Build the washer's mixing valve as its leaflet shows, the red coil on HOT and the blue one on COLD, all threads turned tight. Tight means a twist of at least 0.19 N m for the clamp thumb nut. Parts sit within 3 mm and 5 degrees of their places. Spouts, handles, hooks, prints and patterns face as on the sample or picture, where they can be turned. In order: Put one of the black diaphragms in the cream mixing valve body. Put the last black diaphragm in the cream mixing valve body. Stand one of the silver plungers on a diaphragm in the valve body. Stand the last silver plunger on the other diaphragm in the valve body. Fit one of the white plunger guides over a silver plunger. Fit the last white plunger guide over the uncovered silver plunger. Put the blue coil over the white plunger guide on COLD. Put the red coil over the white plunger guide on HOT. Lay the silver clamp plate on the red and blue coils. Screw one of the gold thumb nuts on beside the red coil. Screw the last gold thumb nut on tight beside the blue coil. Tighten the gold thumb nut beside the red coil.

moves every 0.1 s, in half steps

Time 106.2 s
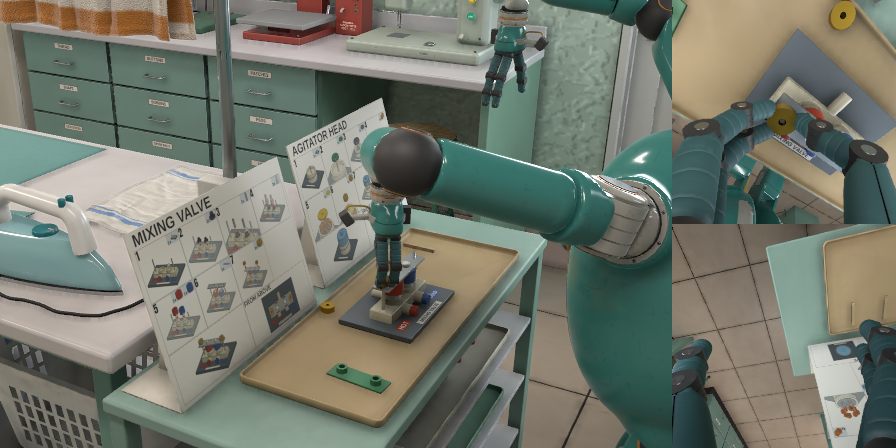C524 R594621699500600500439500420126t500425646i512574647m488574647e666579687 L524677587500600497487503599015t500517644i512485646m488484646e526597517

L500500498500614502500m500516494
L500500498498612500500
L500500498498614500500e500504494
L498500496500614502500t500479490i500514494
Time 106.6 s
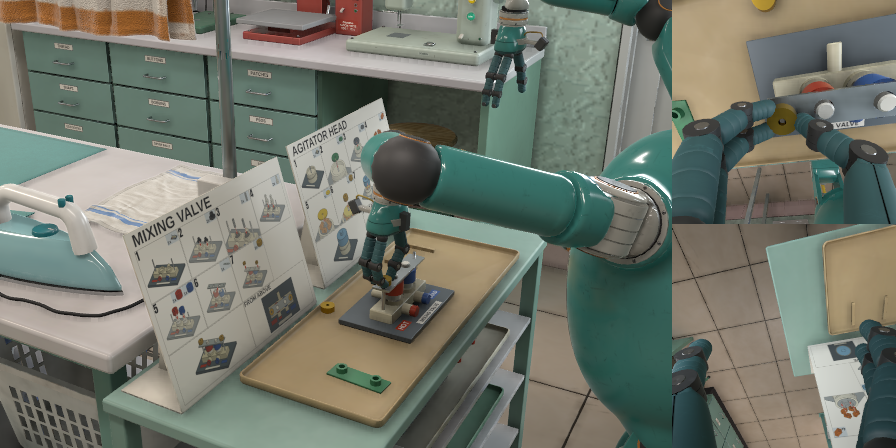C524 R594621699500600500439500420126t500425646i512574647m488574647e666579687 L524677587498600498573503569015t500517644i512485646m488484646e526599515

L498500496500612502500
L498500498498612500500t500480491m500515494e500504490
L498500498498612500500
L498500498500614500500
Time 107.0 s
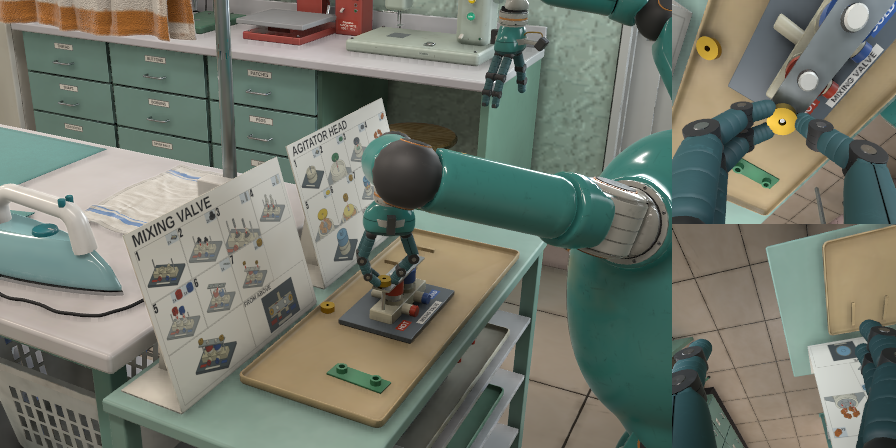C524 R594621699500600500439500420126t500425646i512574647m488574647e666579688 L524677587497600500600503504015t500517644i512485646m488485646e526600513

L498500498500614500500e502502490
L496500498500612502500
L496500498500594502500
L498500500500574500500
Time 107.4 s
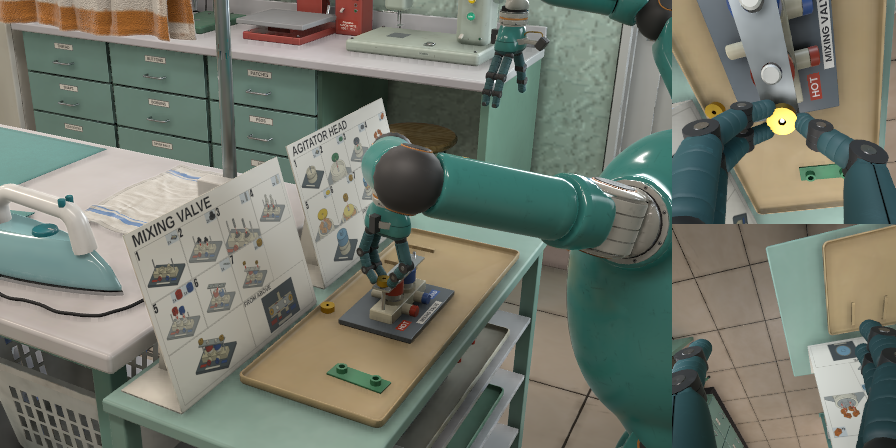C524 R594621699500600500439500420126t500425646i512574647m488574647e666578687 L524677586499600503566503425015t500517644i512485646m488484646e526601511

L498500500500542500500
hold
hold
hold
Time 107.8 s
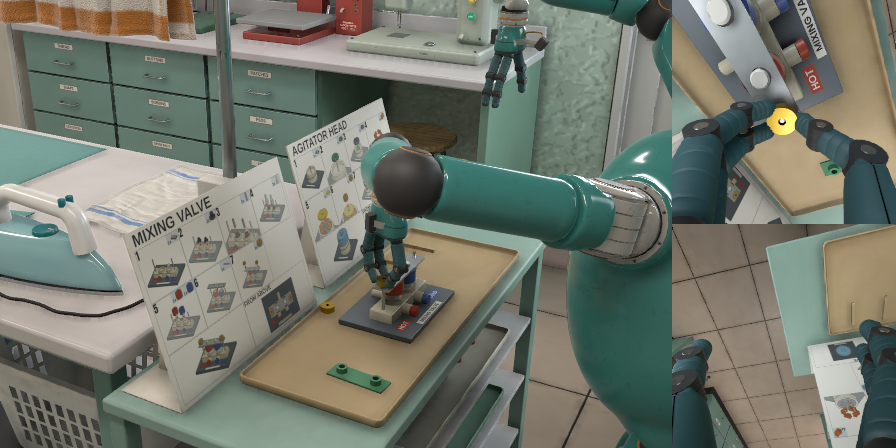C524 R594621699500600500439500420126t500425646i512574647m488574647e666578687 L524677586499600503551503414015t500517644i512485646m488484646e526602511

L500500500498496500500t500490496i500507497m500508497
L500500500498492500500t500499500i500501500m500501500
L500496500498480498500t500502500i500499500m500499500
L500494500500466498500t500503500i500497500m500498500
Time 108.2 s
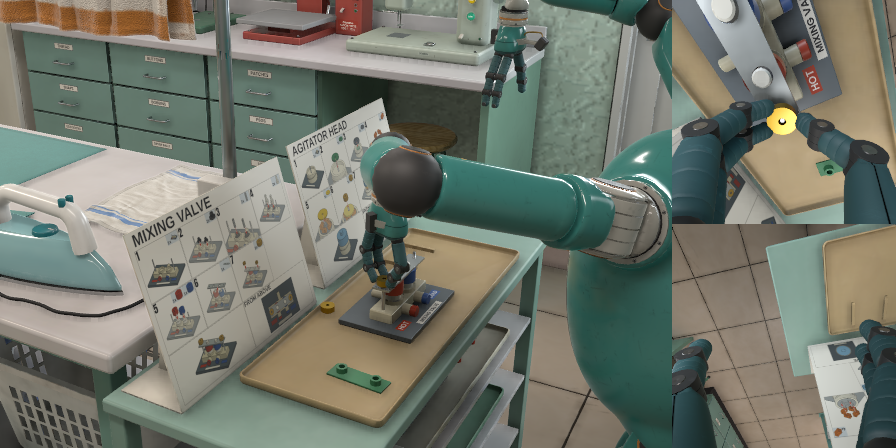C524 R594621699500600500439500420126t500425646i512574647m488574647e666578687 L524676586500600502557502418019t500519645i512483646m488483646e526602512

L500496500500436500500t500503500i500496500m500497500e502490502
L502496500500408500500
L502500502500390500500m500498500
L502500502502386500500t500501500i500498500m500498500e502490506
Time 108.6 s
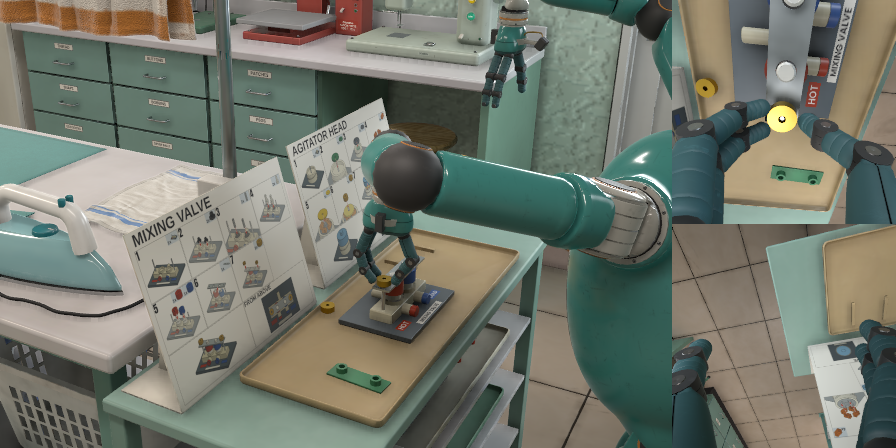C524 R594621699500600500439500420126t500425646i512574647m488574647e666579688 L524676587499600501594502466025t500521645i512480646m488480646e526601513

L500500502502386500500t500502500i500498500m500497500
L500500502502386500500
L500502502500384498500i500498500
L500500502500382498500t500501500e500492510
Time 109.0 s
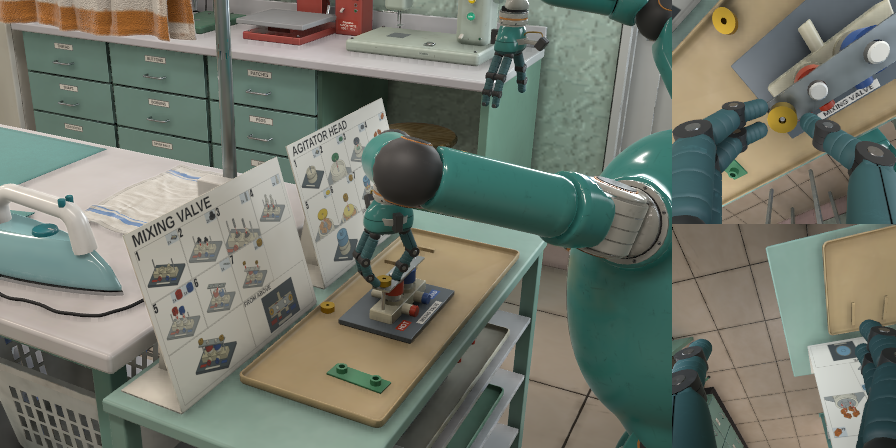C524 R594621699500600500439500420126t500425646i512574647m488574647e666579687 L524676587498600500588502548029t500523645i512478646m488477646e526599514

L498500502500384500500
L498500502502384500500
L500500500502382500500e502492504
L498500500502384500500
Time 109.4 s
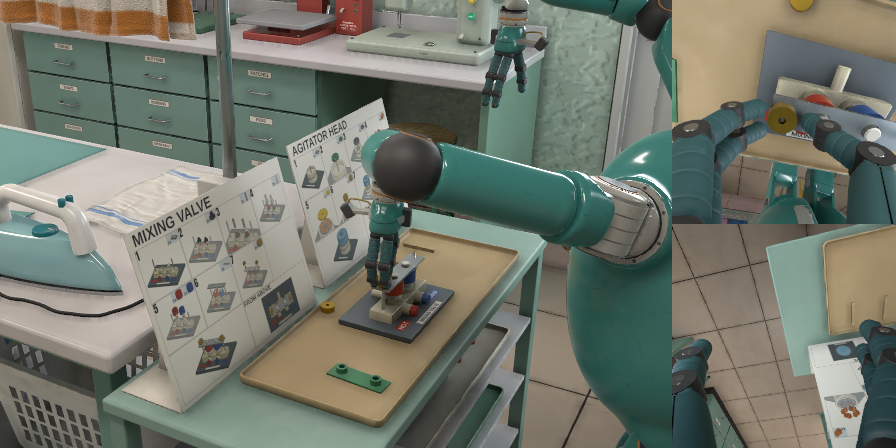C524 R594621699500600500439500420126t500425646i512574647m488574647e666579688 L524676587499600498521502598030t500524645i512477646m488477646e526598516

L498500502500384498500
L498500500500384498500e502492504
L498500498500386500500
L498498498502384500500
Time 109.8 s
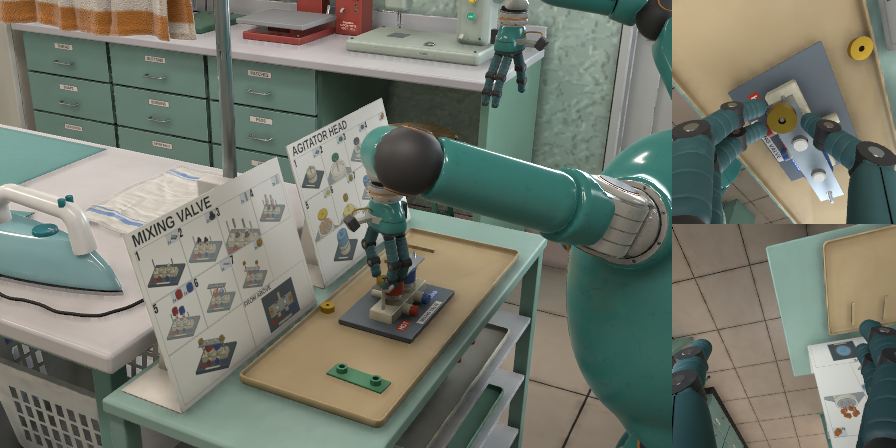C524 R594621699500600500439500420126t500425646i512574647m488574647e666579688 L524676587501600498440502580030t500524645i512477646m488477646e526596516

L498500498502384500500e504492498
L498500498500384500500
L500500500500384498500
L502502498500384498500e504490498
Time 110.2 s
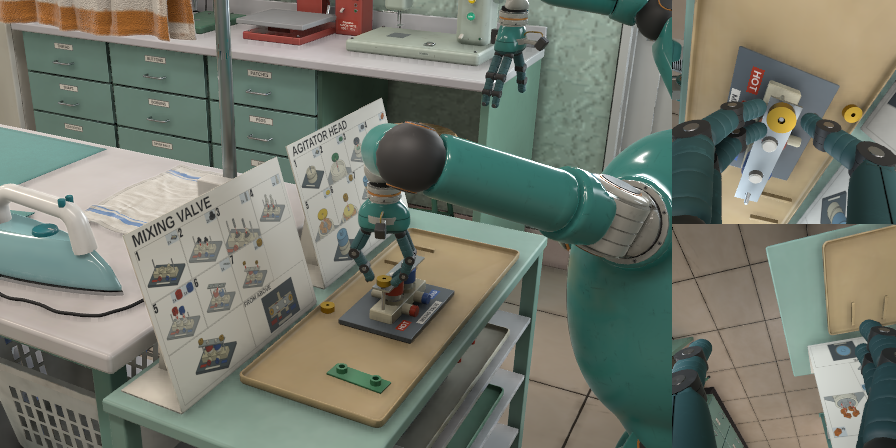C524 R594621699500600500439500420126t500425646i512574647m488574647e666578687 L523676587502600499400502508030t500524645i512477646m488477646e527595516

L500500498500382500500
L500500498502386500500
L502504498502404500500
L502506498500426500500
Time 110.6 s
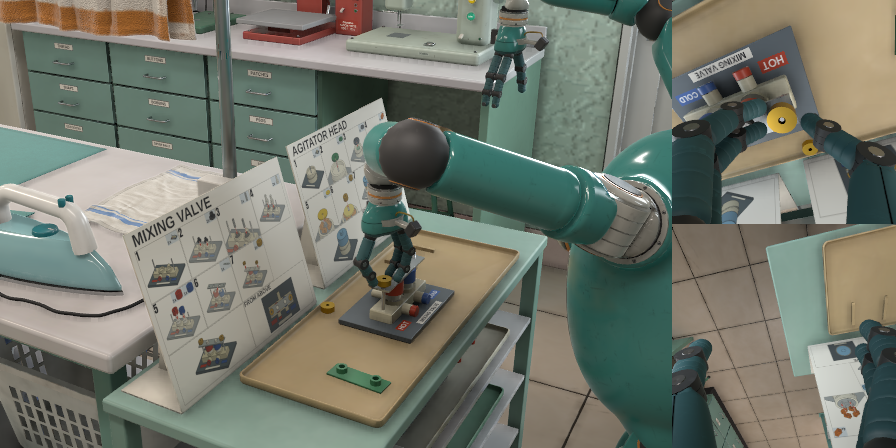C524 R594621699500600500439500420126t500425646i512574647m488574647e666579687 L524676586502600501426502433030t500524645i512477646m488477646e528594515

L500504500500458500500e502494504
hold
hold
hold
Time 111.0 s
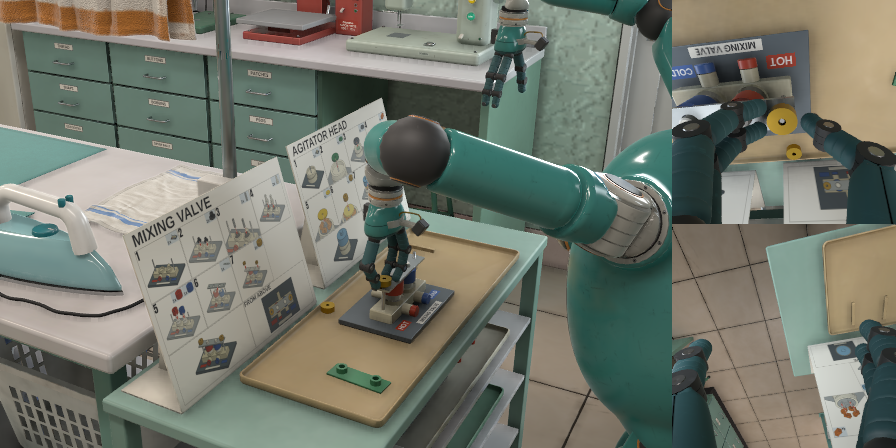C524 R594621699500600500439500420126t500425646i512574647m488574647e666578687 L524677586501600501439502421030t500524645i512477646m488477646e528593515

L500500500500504498500t500497500i500503500m500504500
L500498500500514498500i500504500
L500498500500544498500t500497500m500504500
L500500500500574500500t500496500i500504500m500504500
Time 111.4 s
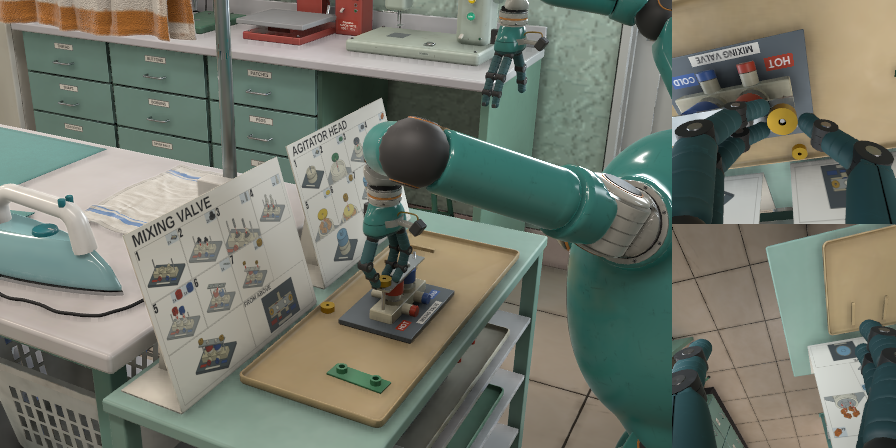C524 R594621699500600500439500420126t500425646i512574647m488574647e666578687 L524676586503600501428503430024t500521645i512480646m488481646e528593515

L500502500500598500500i500504500
L500500500500610500500t500501500i500499500m500501500e498502506
L500500502498618500500t500498499i500501499m500502499
L500500502498618502500t500495498i500502499m500504498
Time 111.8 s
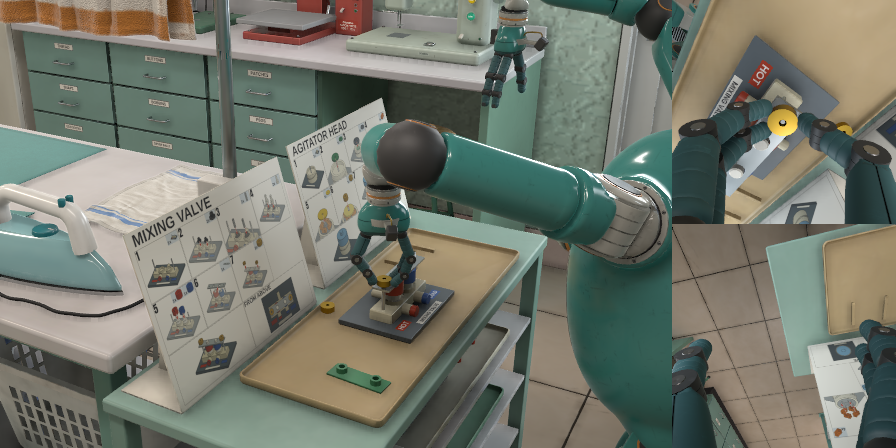C524 R594621699500600500439500420126t500425646i512574647m488574647e666579687 L524677586503600499401503490021t500520645i512482646m488482647e527595516

L500500502500616502500t500494498i500504499
L500500500500618500500t500494498i500504499m500504499
L502500500500618500500e498504500
L502500500500618502500t500493498i500504499m500504499
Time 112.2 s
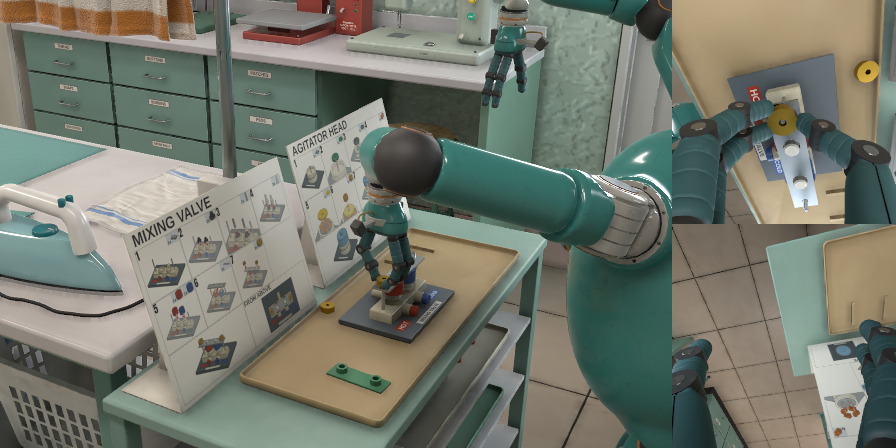C524 R594621699500600500439500420126t500425646i512574647m488574647e666579688 L524677587501600497436503577018t500519644i512483646m488484646e526597517

L502500500498618502500
L502500498498616500500i500504499m500504499e500502498
L502500498498618500500
L502500498500618500500i500504499m500504499
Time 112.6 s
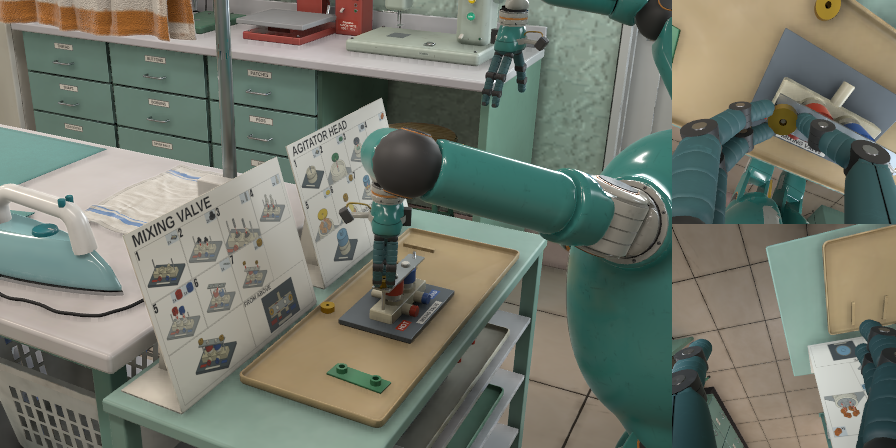C524 R594621699500600500439500420126t500425646i512574647m488574647e666578687 L524677587498600497517503598018t500519645i512483646m488484646e526597516

L500502498500618500500
L500500496500618500500e502502490
L500500496498618502500
L500500496498618502500
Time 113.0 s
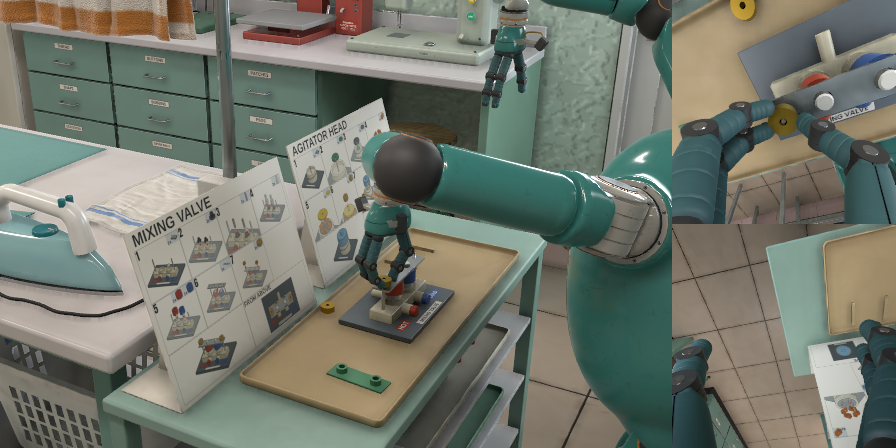C524 R594621699500600500439500420126t500425646i512574647m488574647e666578687 L524677587497600500586503550018t500519645i512484646m488484646e526599514

L500500496498618500500
L498500496500618500500e502504488
L498500496500618500500
L498500496498614500500
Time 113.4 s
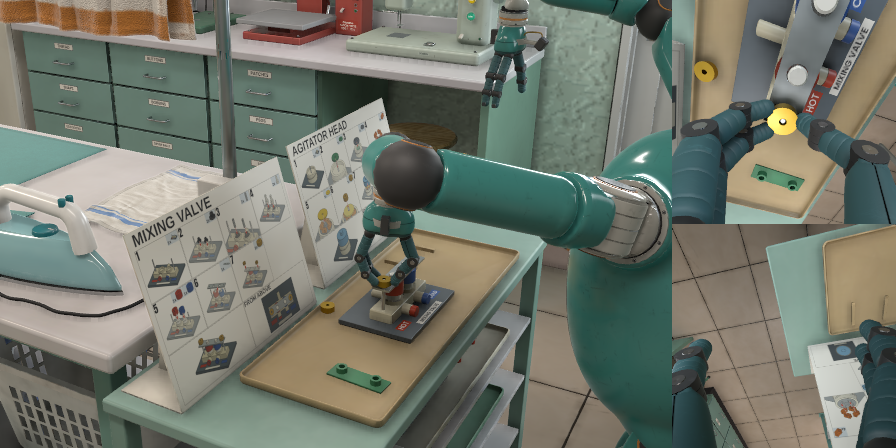C524 R594621699500600500439500420126t500425646i512574647m488574647e666578687 L524677587498600502594503466018t500518645i512483646m488484646e526600512

L498500496498596500500
L498500498500574500500
L498500498500542500500
hold
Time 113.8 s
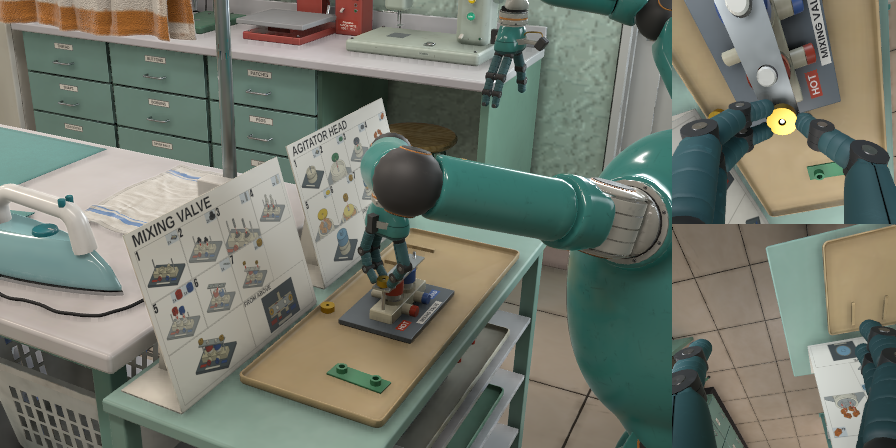C524 R594621699500600500439500420126t500425646i512574647m488574647e666578687 L524677586499600503564503423018t500518645i512483646m488484646e526602511

hold
Lt500493498i500506498m500505499
Lt500495498i500504499m500504499
Lt500498500i500501500m500501500
L498498498t500501500i500499500m500499500
L498496498t500502500i500498500m500498500
L498496500t500504500i500497500m500497500
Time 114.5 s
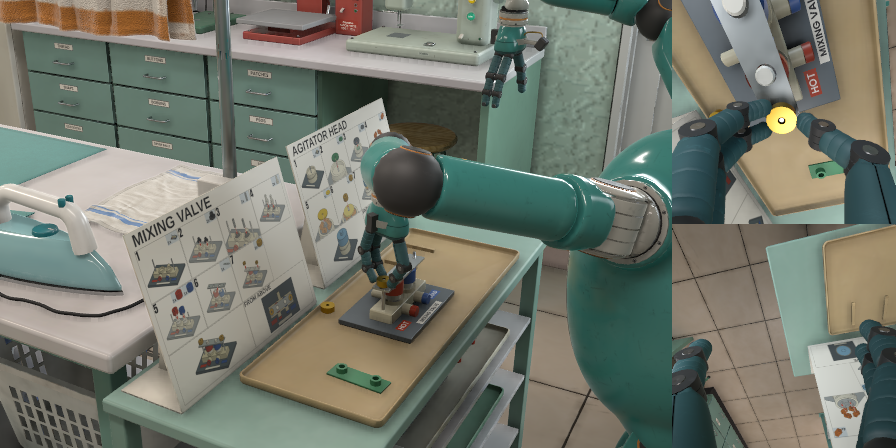C524 R594621699500600500439500420126t500425646i512574647m488574647e666578687 L524676586500600503562502421021t500520645i512481646m488482647e526602511

L498494500t500505500i500496500m500496500
L500492500i500495500m500495500
L500488500t500503500m500496500
L500486500i500498500m500497500e504488498
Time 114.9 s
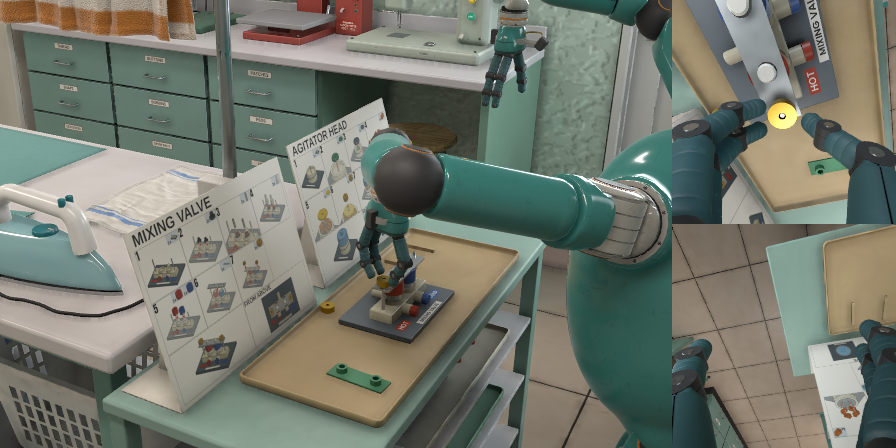C524 R594621699500600500439500420126t500425646i512574647m488574647e666578687 L524674586499600503562502422031t500524645i512476646m488477647e526601511

L500482500500492500500
L502480500500482500500t500501500
L500474500500462500500
L500470500500442500500
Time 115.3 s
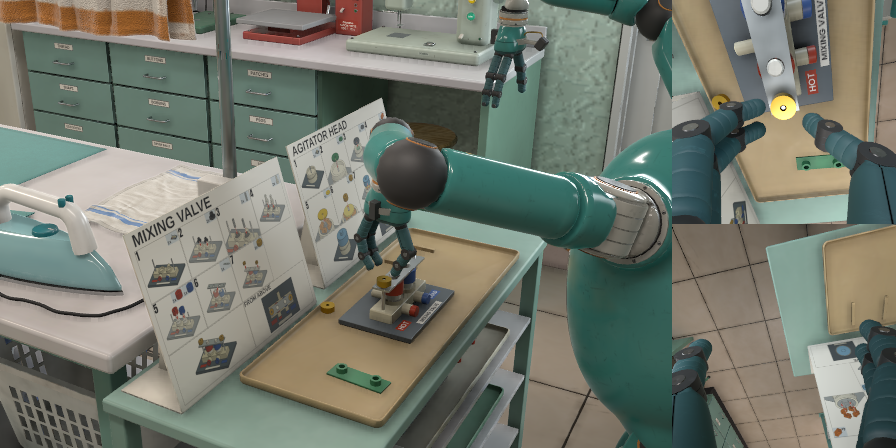C524 R594621699500600500439500420126t500425646i512574647m488574647e666579687 L524669586499600502577503436033t500525645i512476646m488476647e527599511

L500470502500428500500
L498470502502420500500e506482504
L494468504502414500500e506480508
L490472506500408500500e504482508
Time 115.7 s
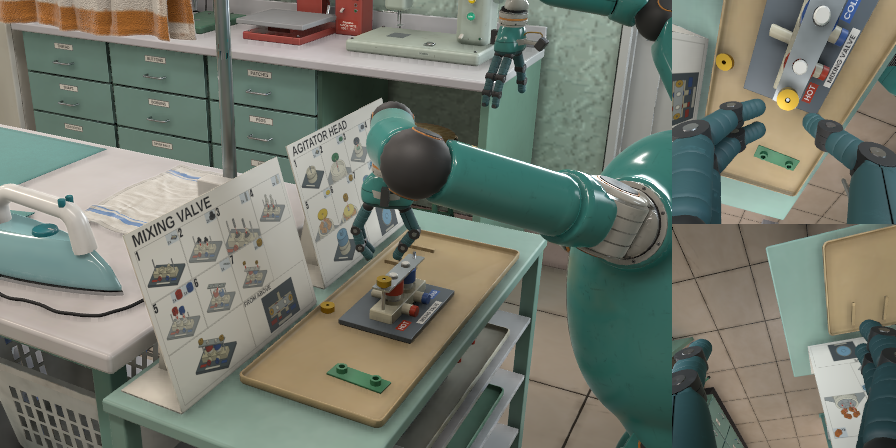C524 R594621699500600500439500420126t500425646i512574647m488574647e666579688 L523663587497600502600503491033t500525645i512476646m488476647e528596511

L482482509500402500500
L474498513500400500500
L470514515502394500500
L472522515502392500500e493500524
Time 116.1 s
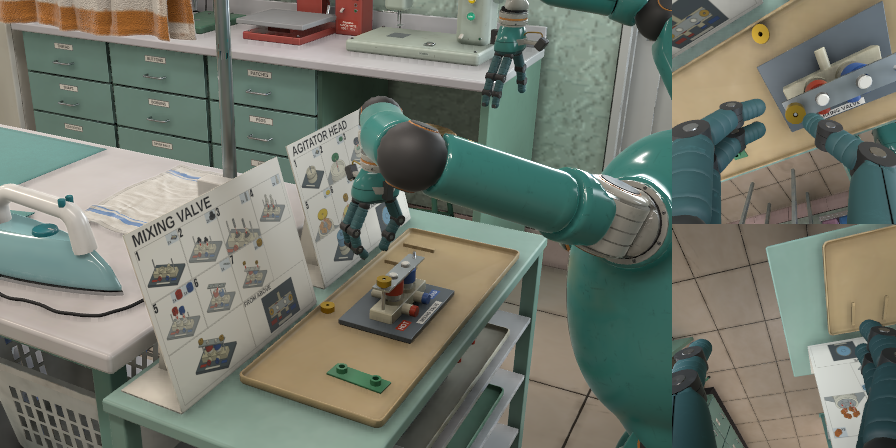C524 R594621699500600500439500420126t500425646i512574647m488574647e666579688 L517663590497600499578503562033t500525645i512476646m488476647e527594515

L474526513502390500500e495496526
L476528511502390500500
L478530511502388500500
L478530511500388500500
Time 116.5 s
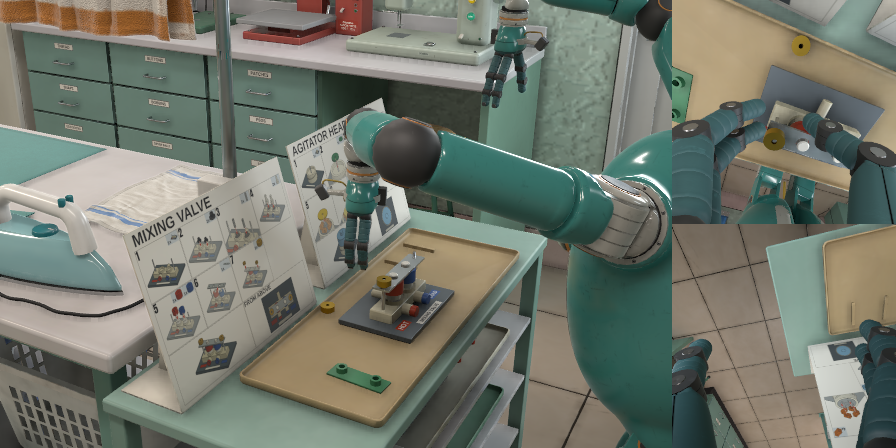C524 R594621699500600500439500420126t500425646i512574647m488574647e666579688 L512669592498600497508503600033t500525645i512476646m488476647e526595520

L476530511500386500500e495502526
L476530511502386500500e497498524
L476528511502386502500
L478532511502390500500
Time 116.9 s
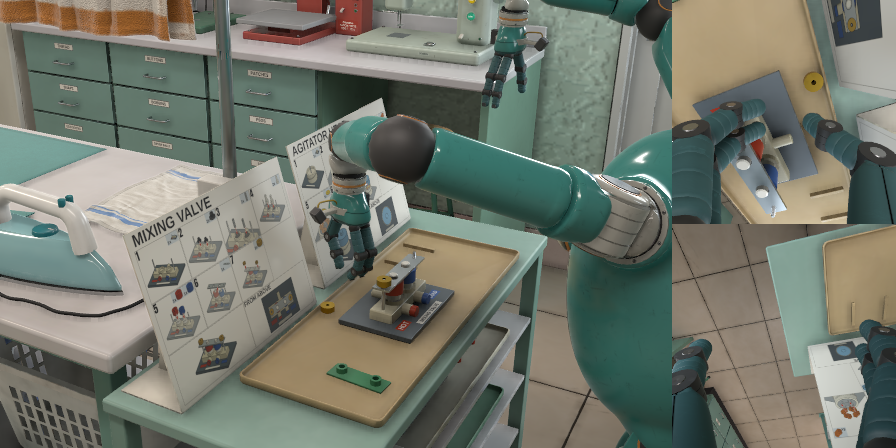C524 R594621699500600500439500420126t500425646i512574647m488574647e666579688 L507676594500600497431502572033t500525645i512476646m488476647e525596526

L476530513502394500500
L476530511502396500500
L478528511500400500500e497504522
L478528509500402500500e497504522
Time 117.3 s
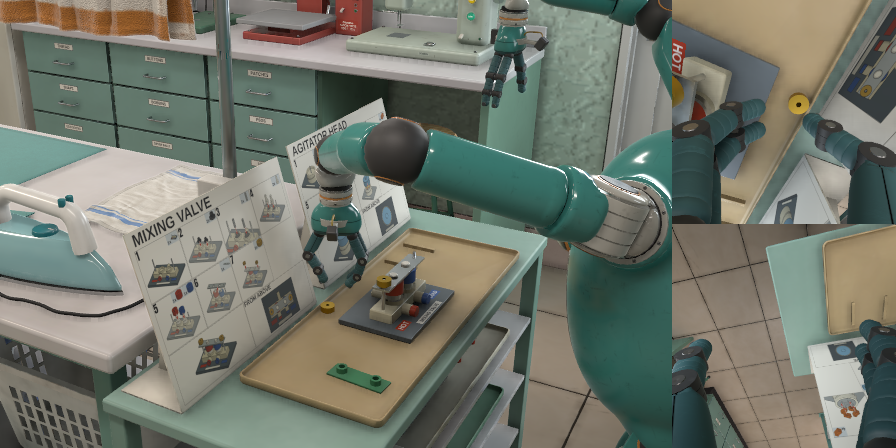C524 R594621699500600500439500420126t500425646i512574647m488574647e666579687 L503682596502600498401502514033t500525645i512476646m488476647e524598530

L480526509502408500500e497504518
L484526507502414500500
L488522508502420502500
L492520504500426500500
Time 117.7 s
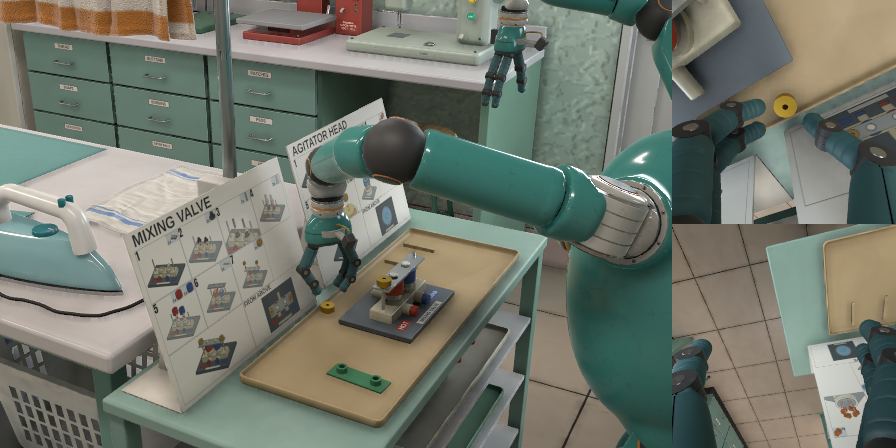C524 R594621699500600500439500420126t500425646i512574647m488574647e666579688 L499687598502600500413502451033t500525645i512476646m488476647e523599534

L496518502500442500500
L498516502500460500500
L498512500502480500500
L500508500
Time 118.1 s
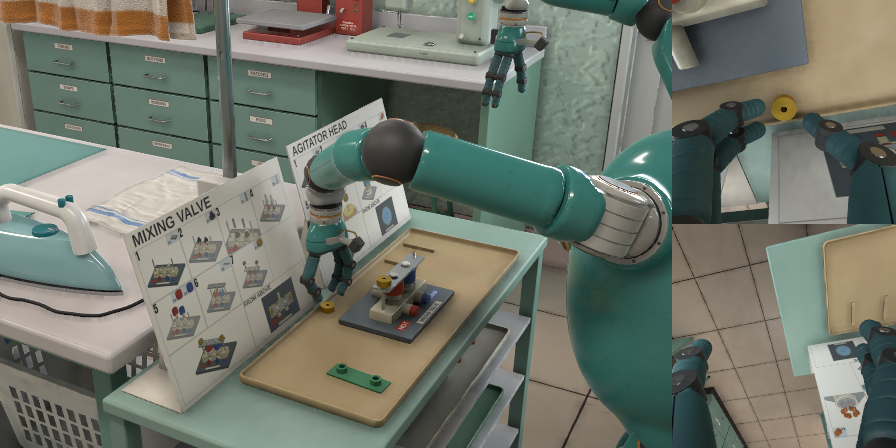C524 R594621699500600500439500420126t500425646i512574647m488574647e666579688 L498690599502600501433502426033t500525645i512476646m488476647e523600535

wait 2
L500500500
hold
L500502500t500497500i500503500m500503500
L498512500t500498500i500502500
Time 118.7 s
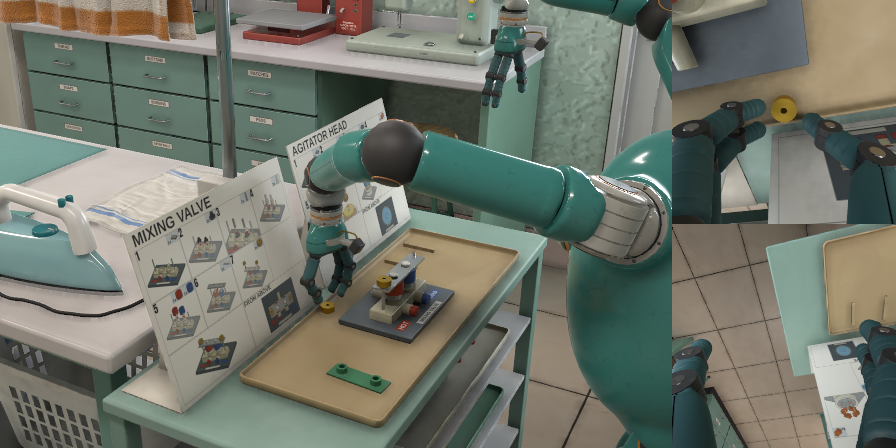C524 R594621699500600500439500420126t500425646i512574647m488574647e666579688 L498691599502600501432502426030t500524645i512477646m488477647e523600535

L498522500i500502500m500502500
L498526500t500498500i500502500m500502500
L500522500t500501500i500499500m500501500
L500514498t500497499i500502499m500503499
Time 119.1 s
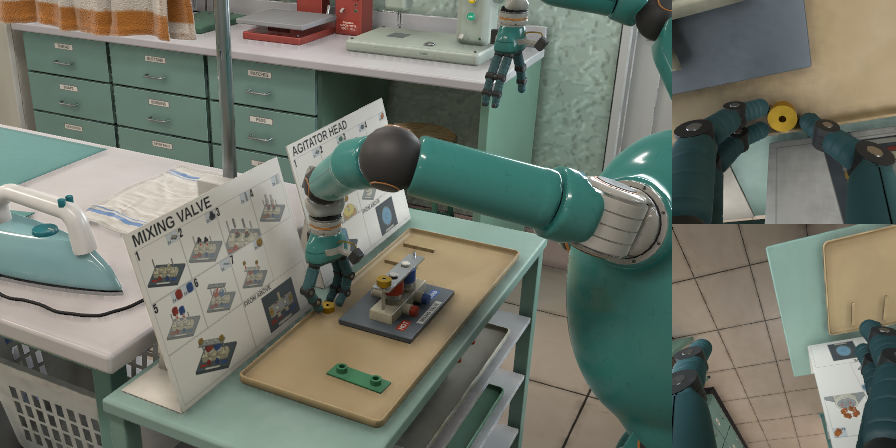C524 R594621699500600500439500420126t500425646i512574647m488574647e666579688 L498696599502600501432502426027t500523645i512478646m488479647e522602536

Lt500500501i500500501m500499500
Li500500501m500499500
Lt500501501
Lt500496500i500505500m500504500
Lt500494499i500506499
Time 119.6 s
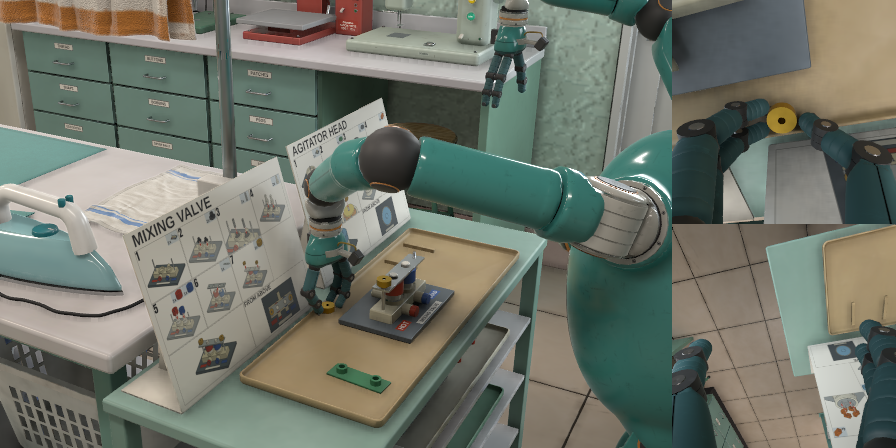C524 R594621699500600500439500420126t500425646i512574647m488574647e666579688 L498696598502600501432502426024t500521646i512480647m488480646e522603536

Lm500504500
Lt500498499m500501500
Lt500496499i500504499m500503499
Lt500492497i500507498m500505498
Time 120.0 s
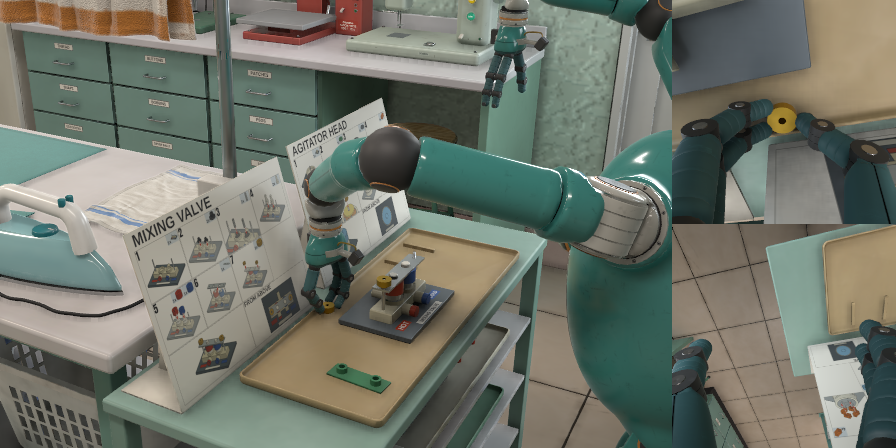C524 R594621699500600500439500420126t500425646i512574647m488574647e666579688 L498696598502600501432502426019t500519645i512483647m488482646e522603536

L500496500m500506498
L502480502t500492497i500507498m500506498
L506462504500498500500
L528442511500496500500
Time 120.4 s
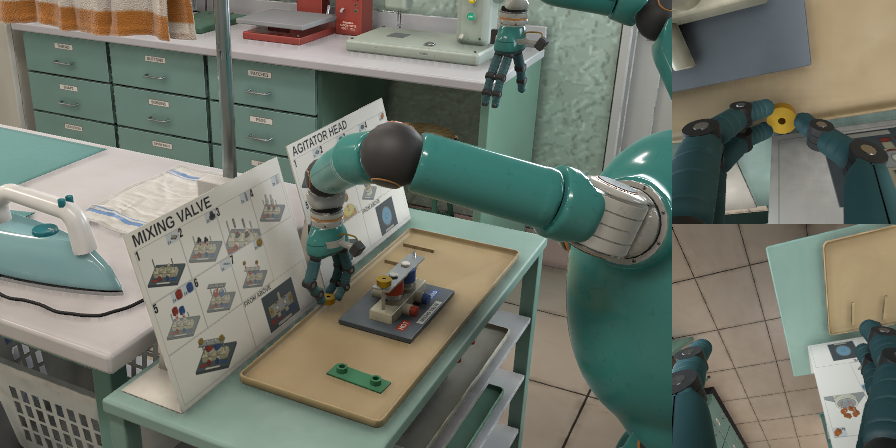C524 R594621699500600500439500420126t500425646i512574647m488574647e666579688 L499691599502600501433502426017t500518645i512483647m488483646e522601535

L553430520500494500500e516454499
L579434533500492500500e520448509
L595448539500490498500
L603456541498490498500
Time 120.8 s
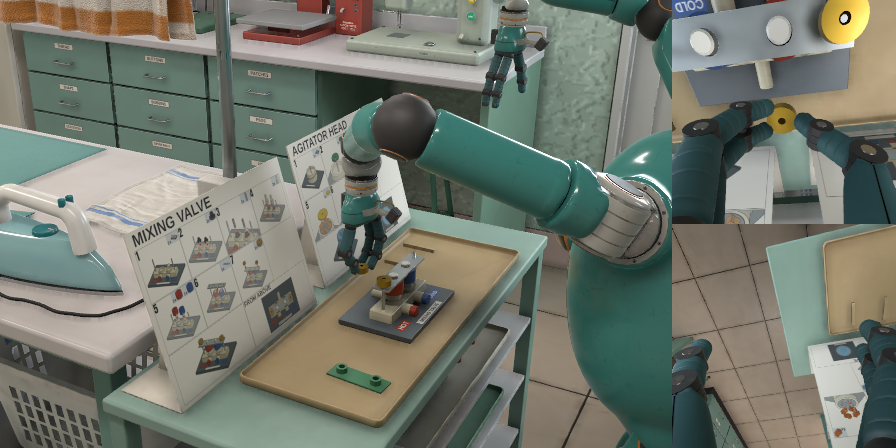C524 R594621699500600500439500420126t500425646i512574647m488574647e666579688 L517678606502600502438502422017t500518645i512483647m488483646e526591536

L603454541500490500500
L601456541500490500500
L593464537500490498500
L565486526500492498500
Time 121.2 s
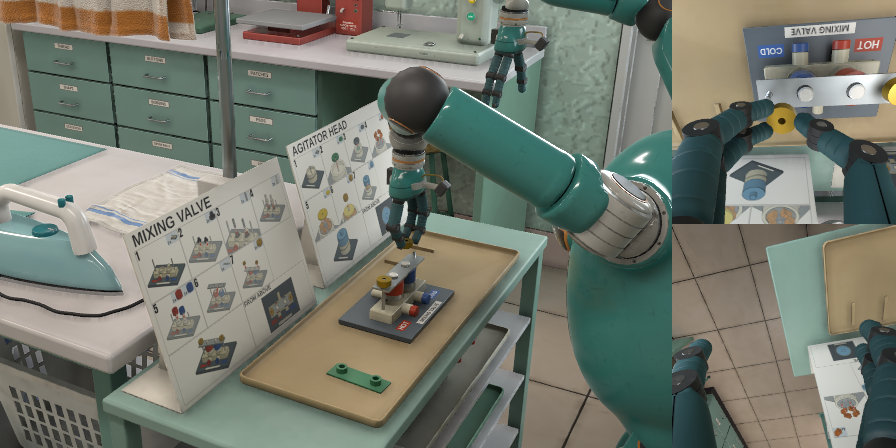C524 R594621699500600500439500420126t500425646i512574647m488574647e666579688 L537669614501600502444502417017t500518645i512483647m488483646e531583543

L536510513
L512514506
hold
hold
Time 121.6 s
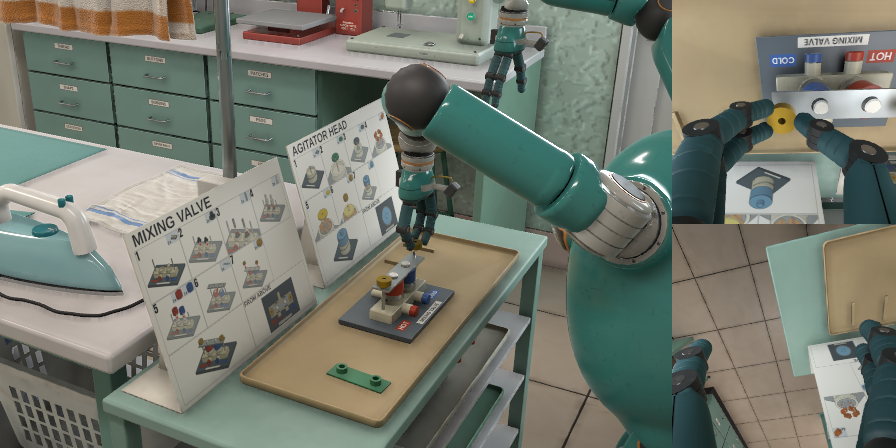C524 R594621699500600500439500420126t500425646i512574647m488574647e666579688 L540671616502600502445502417017t500518645i512483647m488483646e531583546

hold
L500504498502500500500
L498510498
L498514498502500500500
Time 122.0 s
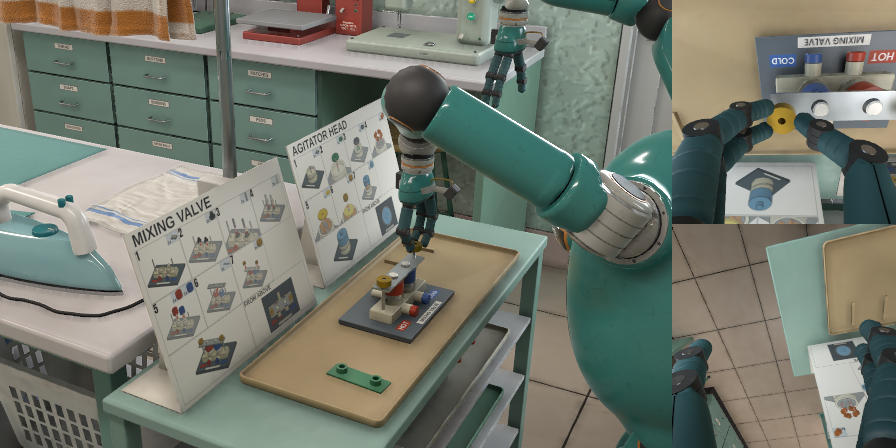C524 R594621699500600500439500420126t500425646i512574647m488574647e666579688 L540673615502600503445503417017t500518645i512483647m488483646e531583546

L498514500
L500514500
L500512500
hold
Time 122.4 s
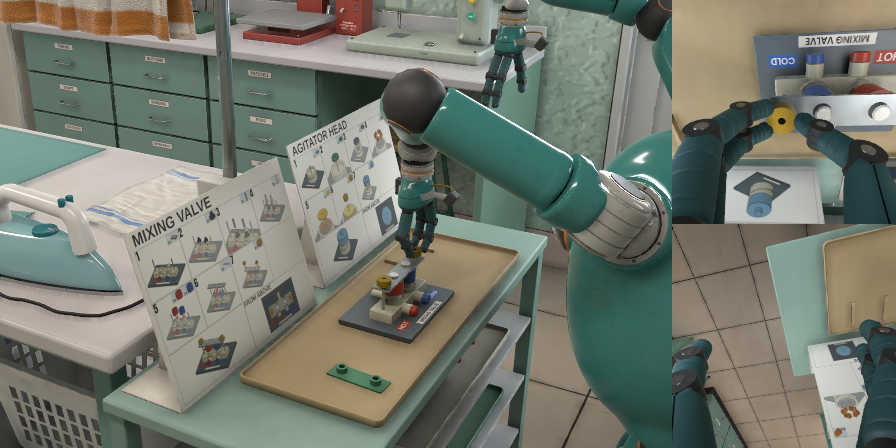C524 R594621699500600500439500420126t500425646i512574647m488574647e666579688 L540675615502600503445504417017t500518645i512483647m488483646e530584546

hold
hold
L500498500498526500500t500491497i500508497m500507498e500502504
L498498502498558500500t500485494i500513495m500512496
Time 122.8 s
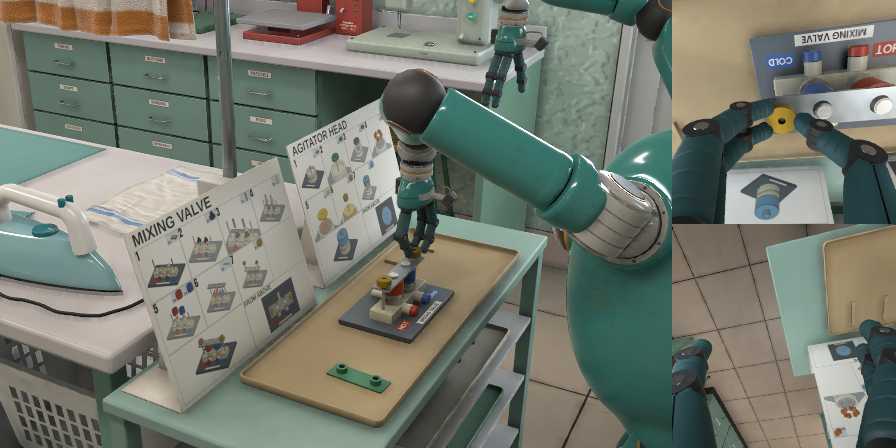C524 R594621699500600500439500420126t500425646i512574647m488574647e666579688 L539675615502600502434503425017t500517645i512484647m488483646e530585547

L498498502498588502500t500483493i500515494m500514495
L500498502500608502500
L500498502500618500500e490520500
L500500500498620500500t500485494i500513495m500512496
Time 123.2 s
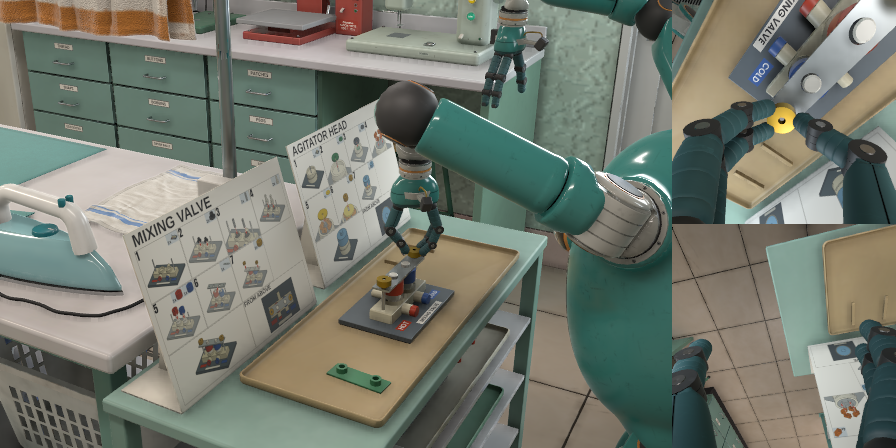C524 R594621699500600500439500420126t500425646i512574647m488574647e666579687 L539675616503600500401503483016t500517645i512484646m488484646e528589547

L500500500500620502500t500486494i500512495m500511496
L500500500500620502500t500486495i500511496
L502500500500622500500t500487495m500510496e494514502
L502500500498622500500
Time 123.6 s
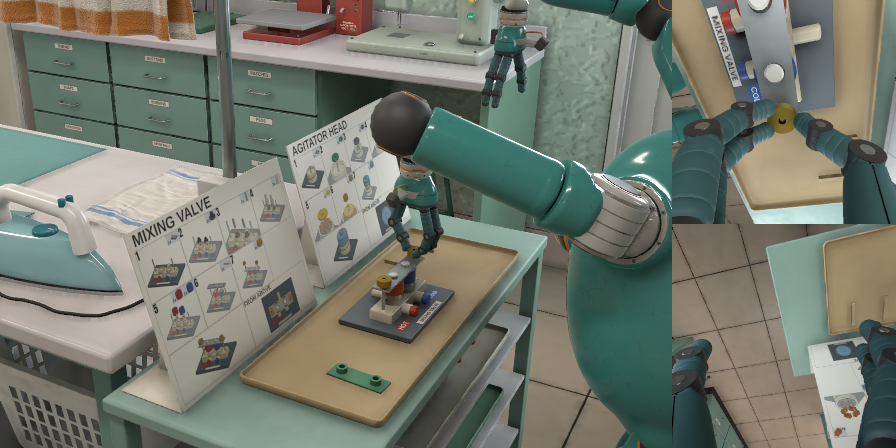C524 R594621699500600500439500420126t500425646i512574647m488574647e666579688 L539676616502600498433503574016t500517645i512485646m488484646e526593547

L502498498498620502500t500487495i500510496m500509497
L500500498500620502500
L500500498500620500500t500488495i500509497e496512496
L500500498500620500500m500508497
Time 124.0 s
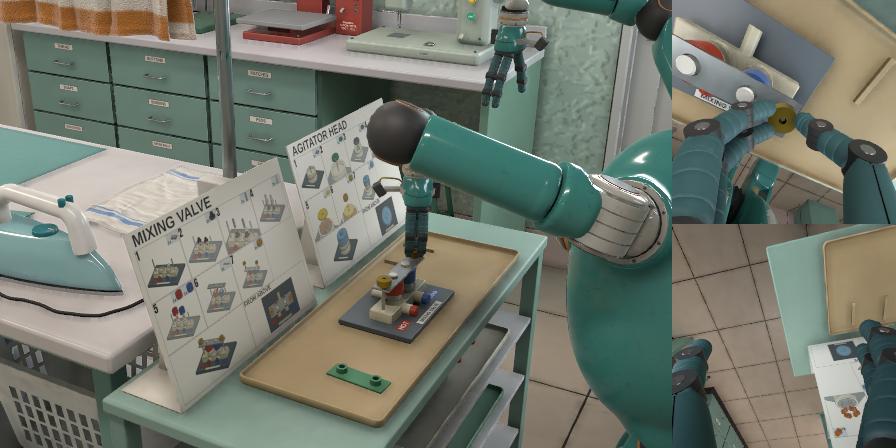C524 R594621699500600500439500420126t500425646i512574647m488574647e666579688 L540675616499600498515502599016t500518645i512485646m488484646e525596547

L500500496500622502500
L500500496500620502500
L500500496498622502500e494510492
L500500496498620502500
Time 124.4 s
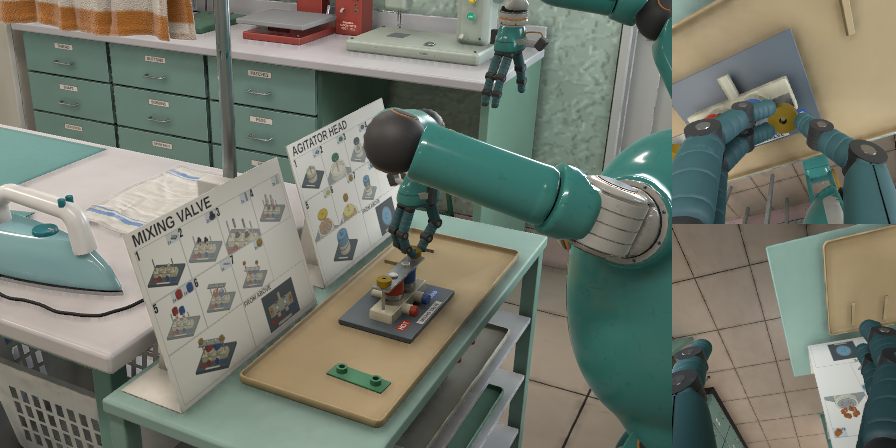C524 R594621700500600500439500420126t500425646i512574647m488574647e666578687 L540676616497600499587502550016t500518645i512485646m488484646e524599546

L498500496498620502500
L498500496498620500500e496508492
L498500496500620500500
L496500496500622502500
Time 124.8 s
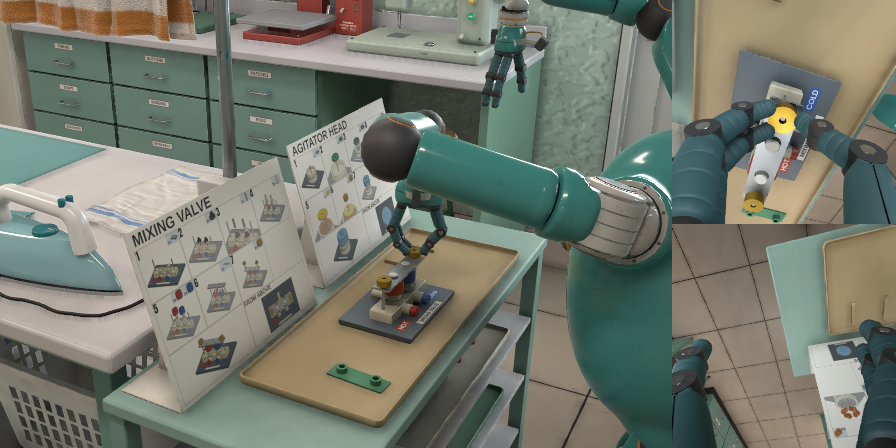C524 R594621699500600500439500420126t500425646i512574647m488574647e666579688 L540676616498600502594502465016t500518645i512485646m488484646e523602544

L496500496500620502500
L496500496498618502500t500486495e496510492
L496500496498600500500
L496500498500576500500
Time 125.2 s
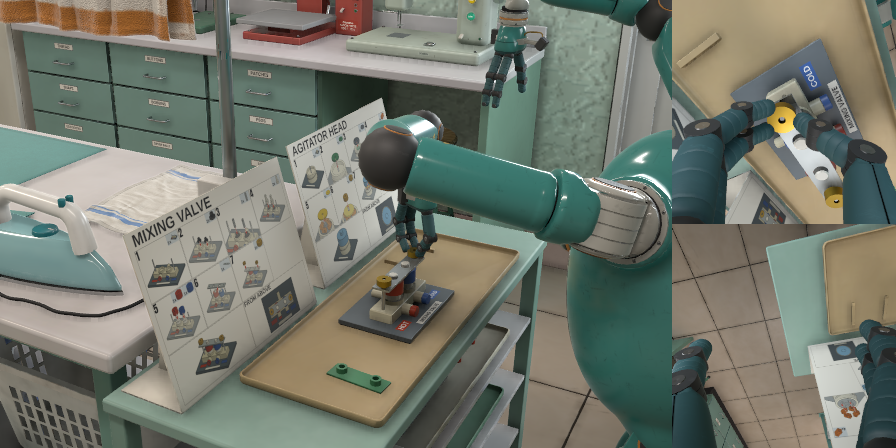C524 R594621699500600500439500420126t500425646i512574647m488574647e666579688 L540676616500600502542502409016t500517645i512484647m488484646e522605542

L496500498500542500500
Lt500489495
Lt500489496
Lt500490496
Lt500492497i500507497m500506498
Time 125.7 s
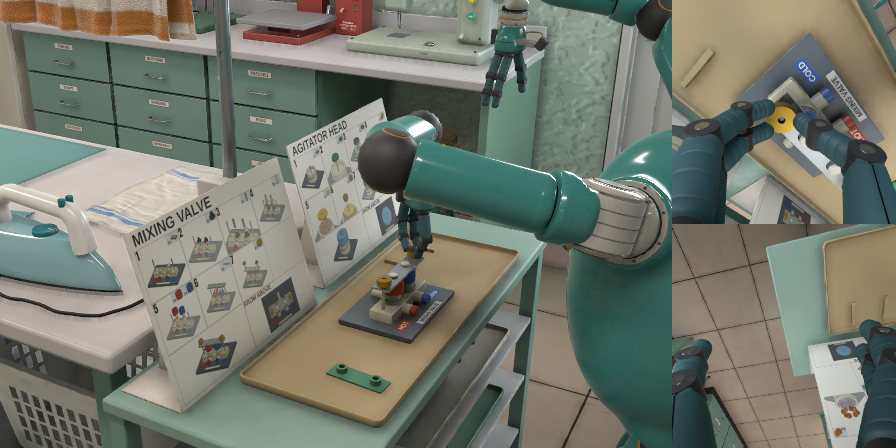C524 R594621699500600500439500420126t500425646i512574647m488574647e666579688 L540676615500600503530502405016t500517645i512484647m488484646e521606542

L498502498500496500500t500497499i500502499m500502499
L500506498498490500500t500501500i500499500m500499500
L500506498498478500500t500502500i500498500m500498500
L500504500500464500500t500503500i500497500m500497500
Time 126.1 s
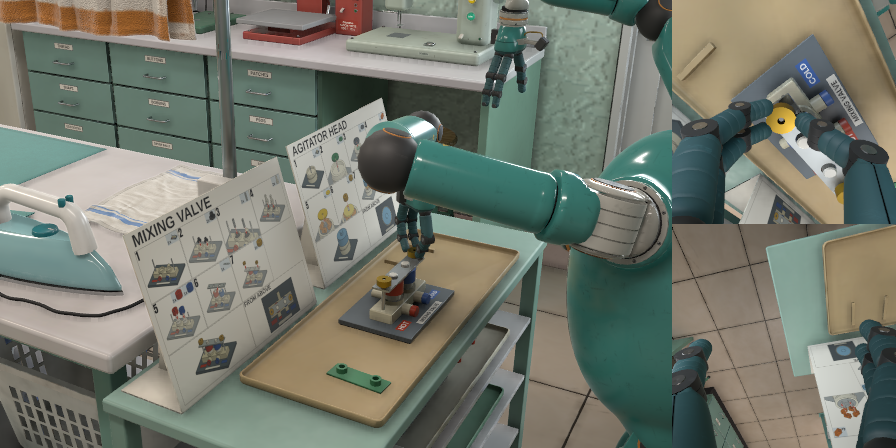C524 R594621699500600500439500420126t500425646i512574647m488574647e666579688 L540676615500600502540502408020t500519645i512482646m488481646e521605542

L500504500500434500500t500504500i500496500m500496500e504488504
L500502500500406500500t500505500i500494500m500495500
L502500502500390500500i500495500m500497500
L502500502502386498500i500497500e504488508
